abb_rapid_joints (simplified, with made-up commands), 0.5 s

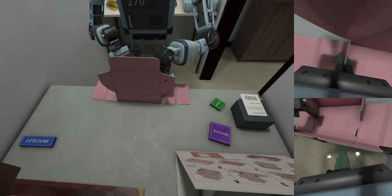R joints 15 21 -29 134 19 -83 18, 351 -101 826, 42 39 -82, 44 -88 -19, 0. L joints 56 20 -54 97 25 -89 50, 516 104 798, 36 -2 -93, -4 -100 1, 3. Torso joints 459. Base. Camera 980 89 1390, -60 -8 -80, -8 100 -4
T_ROB_R: MoveAbsJ [14.6,21.4,-28.9,134.2,19.0,-82.8,17.8], v10, fine, tool0;
T_ROB_R: g_MoveTo 0.0;
T_ROB_L: MoveAbsJ [56.1,20.2,-53.8,97.0,24.9,-89.0,50.4], v10, fine, tool0;
T_ROB_L: g_MoveTo 2.6;
Set_torso [458.7];
Set_base [0.0,0.0,0.0];

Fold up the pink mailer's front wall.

T_ROB_R: MoveAbsJ [10.0,18.2,-20.3,134.0,21.0,-85.3,29.7], v80, fine, tool0;
T_ROB_R: g_MoveTo 0.4;
T_ROB_L: MoveAbsJ [55.5,20.2,-54.0,96.3,25.4,-88.2,50.1], v20, fine, tool0;
T_ROB_L: g_MoveTo 0.0;
Set_base [-0.1,0.0,0.0];
